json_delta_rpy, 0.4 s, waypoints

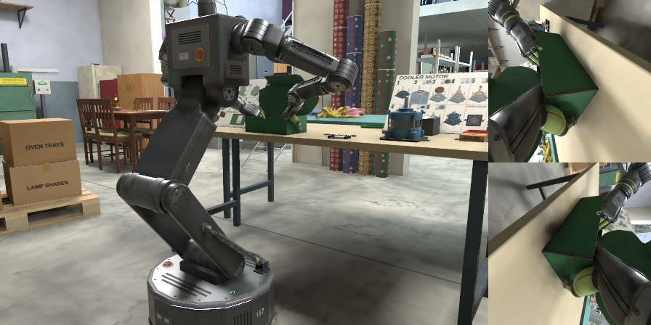R 473 -109 805, 68 -11 -73, 10 99 -6, 8, tips 14 35 124, 20 58 125, 4 58 125, -13 57 121, -28 58 109. L 487 123 802, 68 5 -73, -3 100 4, 3, tips 13 -34 124, 21 -51 125, 5 -52 124, -12 -53 122, -28 -52 109. Base. Camera -1025 -1039 968, 76 63 -18, 64 -77 -1

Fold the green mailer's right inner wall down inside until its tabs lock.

{"right": {"position": {"x": 0.4, "y": -0.4, "z": -9.7}, "rotation": {"roll": 0.4, "pitch": -0.8, "yaw": 0.7}, "grip": 0.00, "thumb": {"thumb_x": 4.3, "thumb_y": 26.5, "thumb_z": -12.4}, "index": {"index_x": 0.0, "index_y": -10.9, "index_z": -5.0}, "middle": {"middle_x": 0.0, "middle_y": -5.0, "middle_z": -3.0}, "ring": {"ring_x": 0.5, "ring_y": -4.2, "ring_z": -1.2}, "little": {"little_x": 0.0, "little_y": -0.1, "little_z": 0.0}}, "left": {"position": {"x": 1.9, "y": 3.6, "z": -12.8}, "rotation": {"roll": 0.2, "pitch": -1.4, "yaw": 0.5}, "grip": 0.00, "thumb": {"thumb_x": 6.7, "thumb_y": -39.9, "thumb_z": -21.6}, "index": {"index_x": -1.4, "index_y": 20.5, "index_z": -10.9}, "middle": {"middle_x": 0.3, "middle_y": 9.3, "middle_z": -4.8}, "ring": {"ring_x": 0.4, "ring_y": 4.4, "ring_z": -1.9}, "little": {"little_x": 0.1, "little_y": 1.1, "little_z": -0.2}}, "base": {"forward": 0.0, "left": -0.2, "turn_left": 0.0}}
